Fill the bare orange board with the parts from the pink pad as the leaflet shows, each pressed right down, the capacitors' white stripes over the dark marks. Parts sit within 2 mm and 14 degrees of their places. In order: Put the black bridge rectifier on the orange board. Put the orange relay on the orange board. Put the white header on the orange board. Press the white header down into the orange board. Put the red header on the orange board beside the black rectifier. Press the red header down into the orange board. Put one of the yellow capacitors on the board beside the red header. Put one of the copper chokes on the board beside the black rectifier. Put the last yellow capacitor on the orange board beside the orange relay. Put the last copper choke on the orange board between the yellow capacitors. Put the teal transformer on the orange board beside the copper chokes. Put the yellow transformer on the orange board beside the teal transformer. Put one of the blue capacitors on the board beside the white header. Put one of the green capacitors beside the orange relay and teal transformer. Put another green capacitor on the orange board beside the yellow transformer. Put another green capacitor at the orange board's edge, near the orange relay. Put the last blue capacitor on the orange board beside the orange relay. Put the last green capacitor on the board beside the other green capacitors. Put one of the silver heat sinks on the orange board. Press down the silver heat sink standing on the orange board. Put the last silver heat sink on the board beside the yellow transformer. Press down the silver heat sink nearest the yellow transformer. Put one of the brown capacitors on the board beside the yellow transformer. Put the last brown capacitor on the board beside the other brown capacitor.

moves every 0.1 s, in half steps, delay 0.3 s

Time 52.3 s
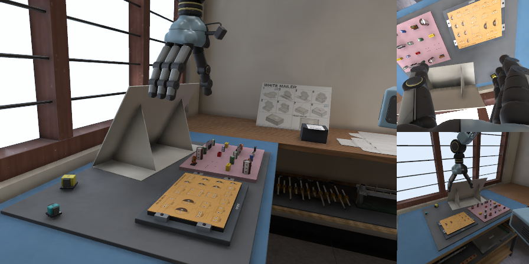C513 R491510425500600500438500421152t500408676i530590678m500590678r470590678e583372438

hold
B502500505
B506500518
B512500535
R499500497 B517501550
R500500496 B521501561
R500500496 B522501565
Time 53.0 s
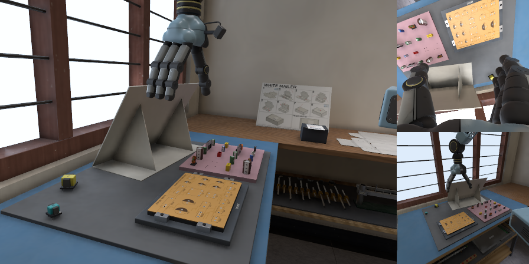C513 R489510421500600500441500419152t500408676i530590678m500590678r470590678e582372437

B522501563
B519501556
B515501543
B509500526
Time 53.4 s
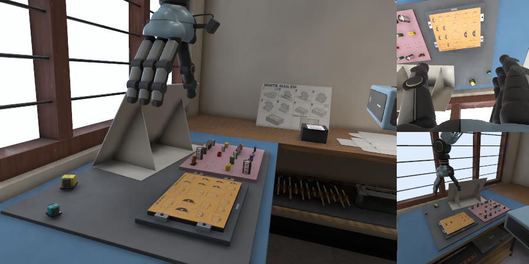C513 R482510395500600500455500411152t500408676i530590678m500590678r470590678e572372428

R500498504
R499498506
hold
hold
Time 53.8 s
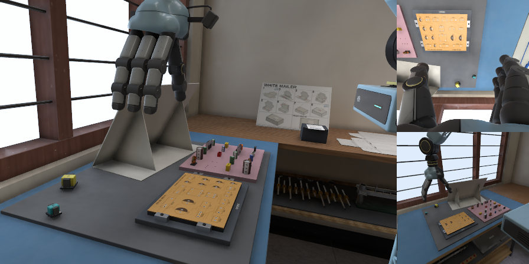C513 R480510379501600500465501406152t500408676i530590678m500590678r470590678e564372419

hold
Ri500502499r500502499
Ri500510495r500510495
Ri500520490r500520490
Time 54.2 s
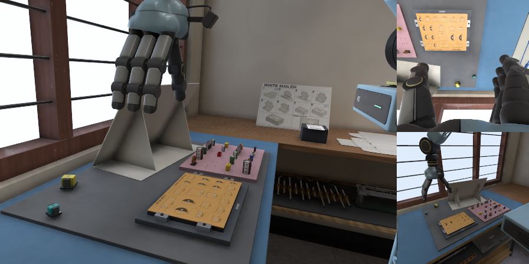C513 R480510379500600500465500406152t500408676i530590678m500590678r470590678e564372419

Ri500523487r500523487
Ri500524484r500524484
hold
Ri500510492r500510492
hold
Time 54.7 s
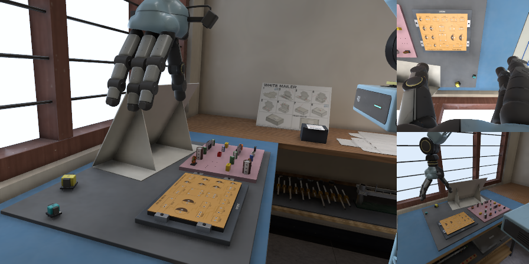C513 R480510379500600500465500406152t500407676i530608669m500590678r470608669e564372419

hold
R500486515500512500500t500503500m500497500
R499472537500526500500t500507500m500494500
R497448573500548500500t500509500m500491500
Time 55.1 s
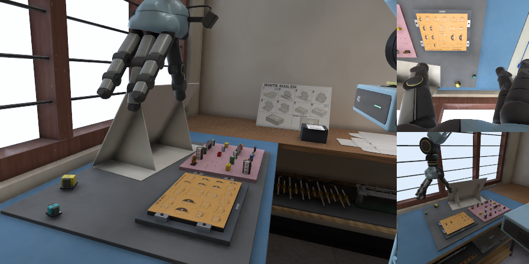C513 R480510379500600500465500406152t500407676i530624658m500590678r470624658e564372419

R498434601500568500500t500510500m500490500
R497424618500580500500t500510499m500490499
R496424625500584500500t500508499m500490499
R495424627500586500500t500507500m500490500
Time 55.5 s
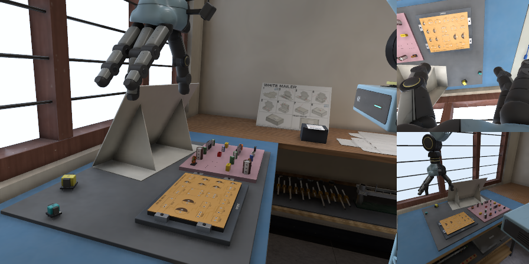C513 R480506384500600500454500411149t500412676i530625657m500585679r470625657e568369421

R495426628501586498500t500506500m500489500
R495440627501586498500t500507500m500489500
R495460627501586498500t500507500m500489500
R495482627500586500500t500508499m500489500
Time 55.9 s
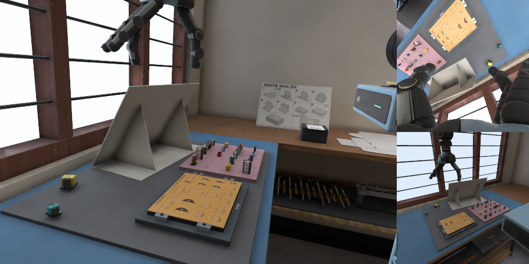C513 R479489411500600500410500457123t500424676i530625657m500571678r470625657e579363425

R495494627502586501500t500508499m500488500
R495500627502586501500t500509500m500488500
R495500627500584500500t500509500m500488500
R495500627500584500500t500509500m500489500
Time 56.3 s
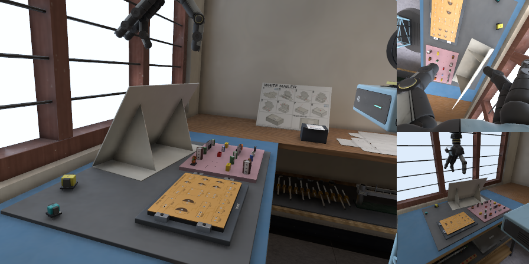C513 R478480437500600499402500517102t500432676i530625657m500557678r470625657e582362428

R495500627500586500500t500509500m500488500
R495500627502586501500t500509500m500488500
R495500627502584501500t500510500m500488500
R495500622502582501500t500511500m500490500
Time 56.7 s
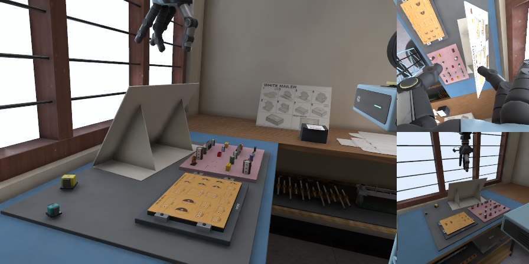C513 R477480463500600499429500571078t500442676i530625657m500543678r470625657e578364433

R496502614500576500500t500512500m500495500
R496500585502558501500t500512500m500496500
R498500556502538501500t500512500m500498500
R500498526502518501500t500512500
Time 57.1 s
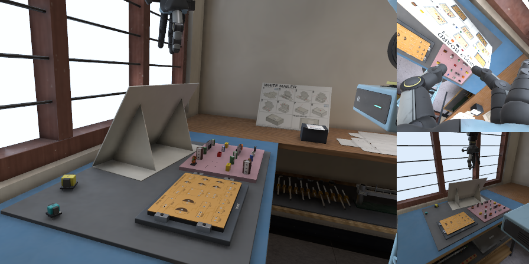C513 R476480488500600500483500598053t500452676i530625657m500529678r470625657e572369439

Rt500503499m500495499
Rt500511497i500497503m500481494r500497503
Rt500502500i500500499m500501500r500500499
R500500500500500500500t500502500i500500499m500501500r500500499
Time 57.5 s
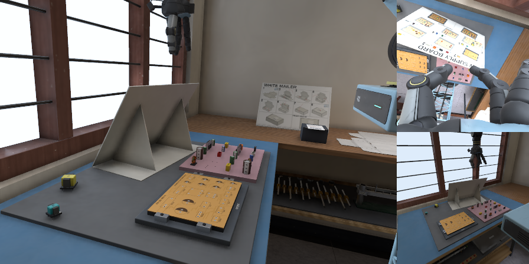C513 R475480501500600500514500599036t500466676i530625657m500526678r470625657e567373442

R509506500500506500500t500508498i500498502m500491497r500498502
R526516500501516498500t500501501i500502499m500499502r500502499
R555534500501532498500t500503501m500500502
R587556501499550497500t500501502m500505503
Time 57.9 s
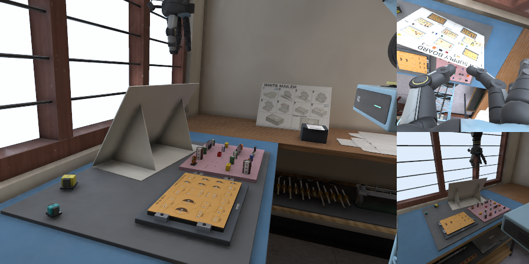C513 R475480502500600500514500599026t500471675i530623658m500520677r470623658e567373442

R611578500499564497500t500503501
R624590501500572496500t500504500
R626594500501576494500t500507497i500499501m500490496r500499501
R628596501501576494500t500515494i500495504m500477490r500495504
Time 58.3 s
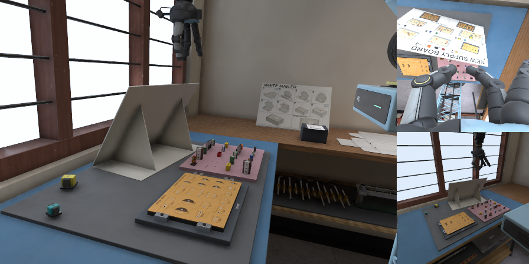C513 R482485502501600500529500596020t500474675i530625657m500517678r470625657e571370440

R628596501502576494500t500500501i500500499m500501500r500500499
R628596501502574494500t500497502i500502498m500510504r500502498
R628596501503574493500t500495503
R628596501503574493500
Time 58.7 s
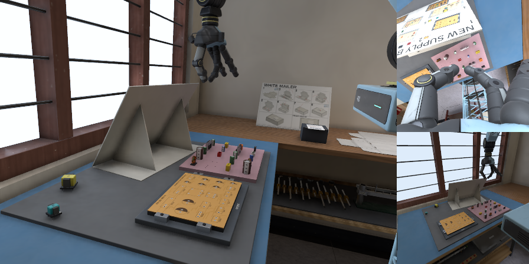C513 R510505502504600498577498564003t500482674i530623658m500509674r470623659e574367438

R624596499505574493500
R622596500505572493500
R602596501505560493500
R574596501502542494500
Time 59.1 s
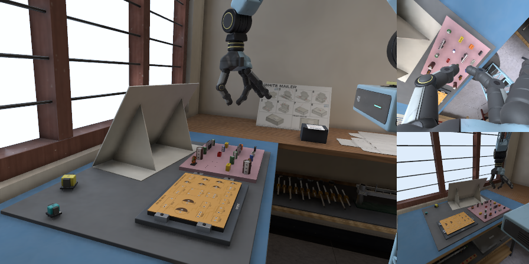C513 R537525502506600497599494516015t500479676i530625656m500518678r470625656e572369439

R541592500502524496500
R517586501
R504568500
R500546500
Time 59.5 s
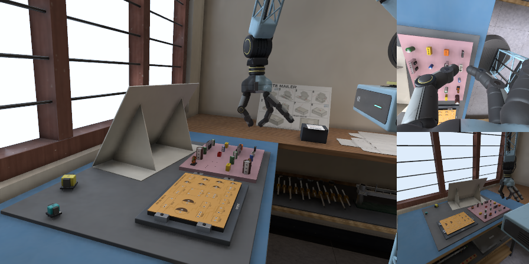C513 R557545502509600497596491473016t500479676i530625656m500518678r470625656e564376447

R500524500
hold
R498502499
hold
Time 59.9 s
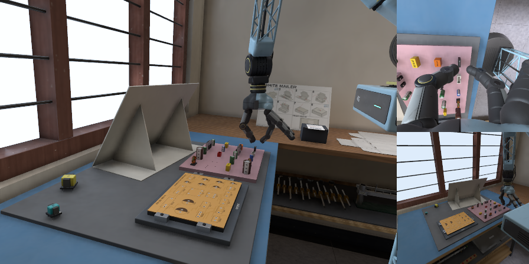C513 R560560502510599497594490469016t500479676i530625656m500518678r470625656e557385457

hold
R498502506501496498500
R493506510501492498500
R492514508
R497520503
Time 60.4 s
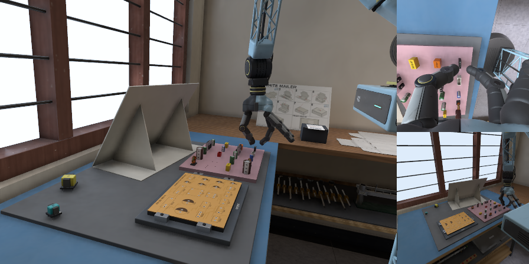C513 R560561502509599497595490469016t500479676i530625656m500518678r470625656e557386458

R500520500
R500518500
R500514500
R500508500t500502500m500498500
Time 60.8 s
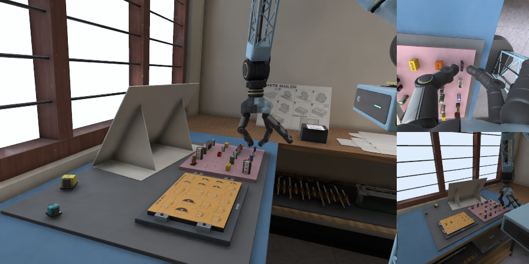C513 R559563503511599497596489472016t500479676i530625656m500518678r470625656e555388459

Rt500505500m500495500
Rt500505500
Rt500502499i500499501m500497499r500499501
Rt500505498i500496504m500493497r500496504
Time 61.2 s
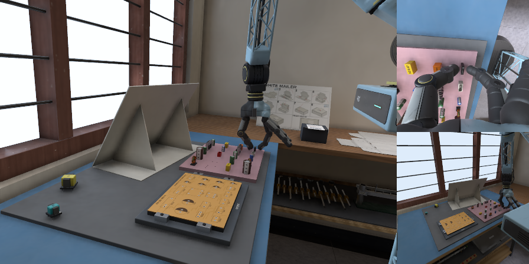C513 R559566503510599497595489472015t500479676i530625656m500518678r470625656e554390461

Rt500501500i500499500m500499500r500499500
Rt500504499i500498501m500495499r500498501
Rt500507498i500495504m500490497r500495504
Rt500509496i500492506m500487494r500492506
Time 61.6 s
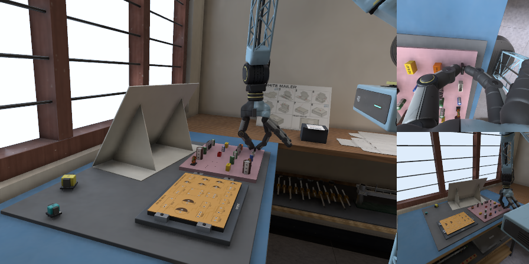C513 R559566503510599497595489472006t500484675i530624657m500513677r470624657e554390461

R500496500t500508497m500488495
R500490500i500492506m500489495r500492506
R500480500t500507498i500492505m500490496r500492505
R499468497500498500500i500492505r500492505
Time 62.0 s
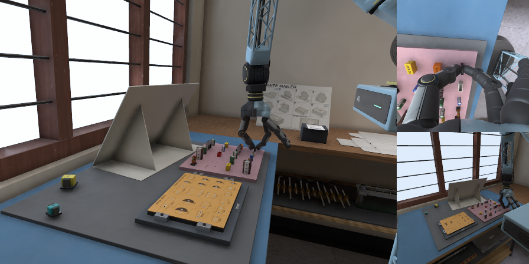C513 R559566503510599497595489472002t500485675i530619662m500511677r470619662e554390461

R495448482499488502500i500492505r500492505
R485434463499476502500t500506498i500492504m500491497r500492505
R471440431497454503500t500505498i500492504m500493497r500492504
R459458404494434504500t500504499i500494504m500494498r500492504e540450443
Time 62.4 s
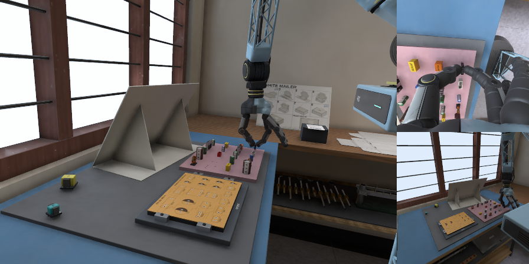C513 R558563503510599497596489473002t500486675i530609668m500511677r470609668e555388459

R452480385494422504500t500503499i500497502m500495498r500497502e533462453
R449492382495420507500t500502499i500502499m500496498r500503499e523472458
R447500377495418507500t500502499i500506497m500497499r500508496e512482457
R447500377497416507500t500501499i500510495m500498499r500510495e509486458
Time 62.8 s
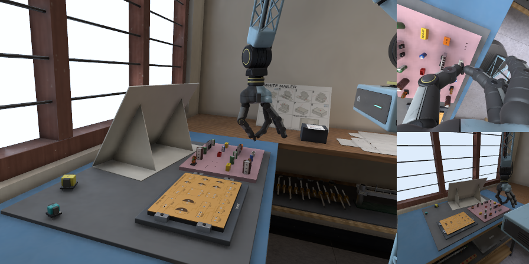C513 R553551491508600498600492502002t500486676i530600673m500511677r470599674e563377447

R448500379498416506500i500509495m500497499r500509495e505490459
R448500379498418506500t500502499m500496499
R447500377498418506500t500504499i500501499m500494498r500500499
R448500377498418506500t500505498i500495503m500492497r500497502
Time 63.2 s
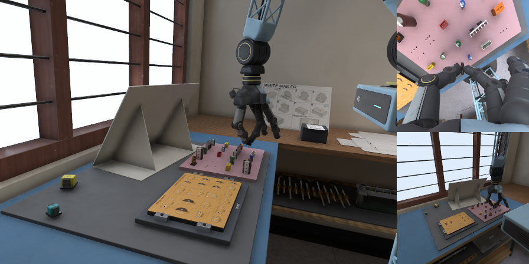C513 R543550466505600500582496557004t500485676i530605671m500512678r470605671e566372437

R448500377499418506500i500492504m500493497r500494504
R448500379500418504500i500493504m500494498r500492504
R448500377500418504500t500504499m500495498r500496502
R447500377502418505500t500503499i500500501
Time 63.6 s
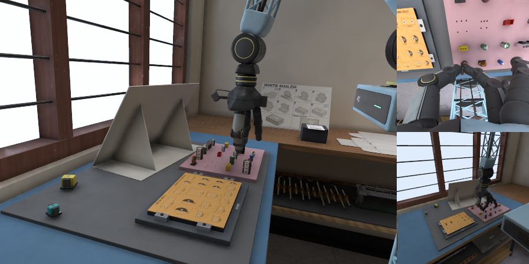C513 R532550442501600501536499593003t500485676i530609669m500511678r470609669e565371426

R448504379502418505500i500502499r500502499
R448508379505418504500i500503498m500496498r500503498
R448518379505418504500i500504497r500504498
R448526377505418504500t500502499i500505497r500505497
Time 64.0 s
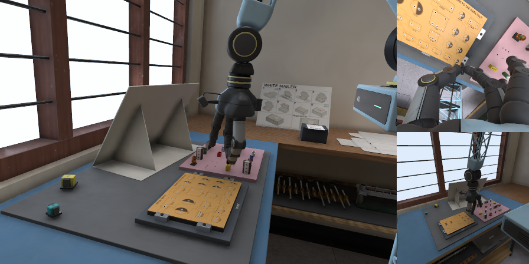C513 R521551417498600502478498598003t500485676i530603673m500511678r470603672e564373413

R450532383505420504500t500503499
R454530391506426502500t500504499i500501500m500494498r500501500
R464524417506444502500i500496502m500493497r500496502
R477514447503464503500t500505498i500494504r500494503e484520476
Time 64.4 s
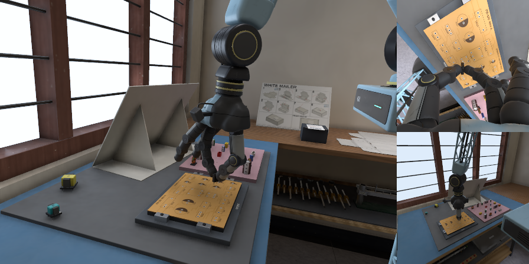C513 R510554392494600503428493569003t500485676i530607670m500512677r470607670e559378399

R491506476501482503500t500504499i500494503m500494498
Rr500497501
Rt500503499i500499500m500495498r500500501
Ri500503499m500495498r500502499
